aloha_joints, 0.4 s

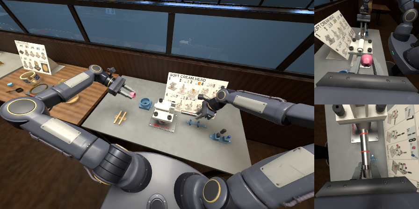R joints 19 33 31 103 -22 50 -68, 458 -126 163, 0 34 -94, 100 0 0, 23. L joints 79 43 76 89 -2 83 -96, 414 289 281, 0 -87 -50, -100 0 0, 34. Torso joints 516. Base. Camera 44 22 742, 58 17 -79, 28 -96 0
[1.380, 0.755, 1.322, 1.560, -0.031, 1.444, -1.677, 0.31, 0.332, 0.580, 0.544, 1.797, -0.389, 0.874, -1.179, 0.21, 0.516, 0.000, 0.000, 0.000]

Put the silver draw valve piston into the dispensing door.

[1.381, 0.755, 1.322, 1.561, -0.031, 1.443, -1.677, 0.21, 0.247, 0.586, 0.549, 1.800, -0.386, 0.867, -1.092, 0.12, 0.516, 0.000, 0.000, 0.000]
